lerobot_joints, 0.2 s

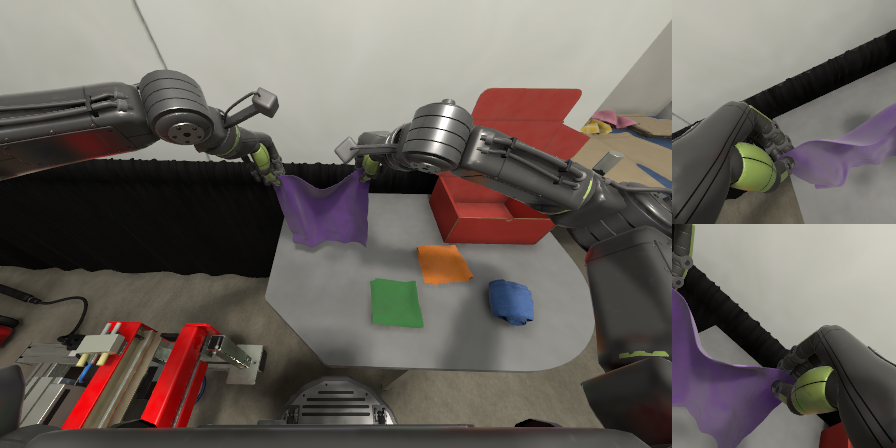R joints 84 36 -67 121 48 -85 66, 499 -58 1070, 26 12 -96, 94 22 28, 0, tips 16 44 123, 21 56 126, 4 48 125, -13 47 122, -28 49 109. L joints 116 49 -102 115 78 -62 77, 494 125 1064, 0 -27 -96, -100 0 0, 0, tips 14 -45 122, 22 -55 125, 4 -57 124, -13 -52 122, -28 -54 109. Torso joints 392. Base. Head 0 48. Camera 102 0 1359, 67 0 -74, 0 -100 0
{"right_j1.pos": 84.4, "right_j2.pos": 36.3, "right_j3.pos": -67.3, "right_j4.pos": 120.8, "right_j5.pos": 47.8, "right_j6.pos": -85.1, "right_j7.pos": 65.9, "right_grip.pos": 0, "right_thumb_x.pos": 16.3, "right_thumb_y.pos": 43.8, "right_thumb_z.pos": 123.0, "right_index_x.pos": 20.8, "right_index_y.pos": 56.1, "right_index_z.pos": 125.8, "right_middle_x.pos": 3.9, "right_middle_y.pos": 48.4, "right_middle_z.pos": 125.0, "right_ring_x.pos": -12.6, "right_ring_y.pos": 47.1, "right_ring_z.pos": 121.7, "right_little_x.pos": -27.9, "right_little_y.pos": 48.8, "right_little_z.pos": 109.5, "left_j1.pos": 115.9, "left_j2.pos": 49.3, "left_j3.pos": -102.3, "left_j4.pos": 115.0, "left_j5.pos": 78.3, "left_j6.pos": -62.5, "left_j7.pos": 76.5, "left_grip.pos": 0, "left_thumb_x.pos": 14.3, "left_thumb_y.pos": -45.0, "left_thumb_z.pos": 121.6, "left_index_x.pos": 21.6, "left_index_y.pos": -54.8, "left_index_z.pos": 124.7, "left_middle_x.pos": 4.1, "left_middle_y.pos": -56.9, "left_middle_z.pos": 124.4, "left_ring_x.pos": -12.6, "left_ring_y.pos": -52.0, "left_ring_z.pos": 121.8, "left_little_x.pos": -28.0, "left_little_y.pos": -54.2, "left_little_z.pos": 109.4, "t1.pos": 392.2, "forward.pos": 0.0, "left.pos": 0.0, "turn_left.pos": 0.0, "pan.pos": -0.1, "tilt.pos": 47.9}

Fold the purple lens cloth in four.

{"right_j1.pos": 81.0, "right_j2.pos": 34.5, "right_j3.pos": -62.9, "right_j4.pos": 121.7, "right_j5.pos": 47.4, "right_j6.pos": -90.2, "right_j7.pos": 61.4, "right_grip.pos": 0, "right_thumb_x.pos": 16.8, "right_thumb_y.pos": 53.9, "right_thumb_z.pos": 118.7, "right_index_x.pos": 20.3, "right_index_y.pos": 47.4, "right_index_z.pos": 122.6, "right_middle_x.pos": 4.6, "right_middle_y.pos": 45.0, "right_middle_z.pos": 123.1, "right_ring_x.pos": -12.6, "right_ring_y.pos": 47.1, "right_ring_z.pos": 121.7, "right_little_x.pos": -27.8, "right_little_y.pos": 48.8, "right_little_z.pos": 109.5, "left_j1.pos": 117.1, "left_j2.pos": 49.1, "left_j3.pos": -103.6, "left_j4.pos": 114.9, "left_j5.pos": 78.8, "left_j6.pos": -61.8, "left_j7.pos": 76.6, "left_grip.pos": 0, "left_thumb_x.pos": 16.1, "left_thumb_y.pos": -52.2, "left_thumb_z.pos": 118.8, "left_index_x.pos": 20.8, "left_index_y.pos": -47.8, "left_index_z.pos": 122.0, "left_middle_x.pos": 4.3, "left_middle_y.pos": -54.7, "left_middle_z.pos": 123.4, "left_ring_x.pos": -12.6, "left_ring_y.pos": -52.8, "left_ring_z.pos": 121.8, "left_little_x.pos": -27.9, "left_little_y.pos": -54.2, "left_little_z.pos": 109.4, "t1.pos": 392.0, "forward.pos": 0.0, "left.pos": 0.0, "turn_left.pos": 0.0, "pan.pos": -0.1, "tilt.pos": 47.9}
